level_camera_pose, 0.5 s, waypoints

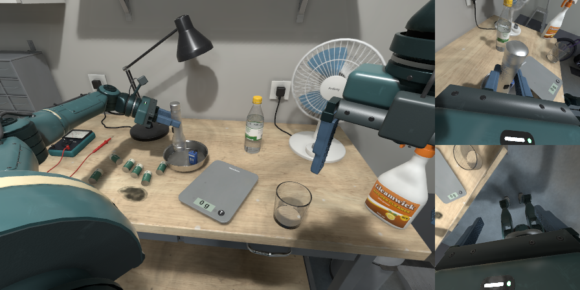R 176 175 183, 0 100 0, 76 0 -65, 110. L -133 330 638, 90 42 13, 13 1 -99, 30. Camera 494, 0 55 83, 100 0 0
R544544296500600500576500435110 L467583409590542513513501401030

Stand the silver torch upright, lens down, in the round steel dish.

L467591409590542513513501401000
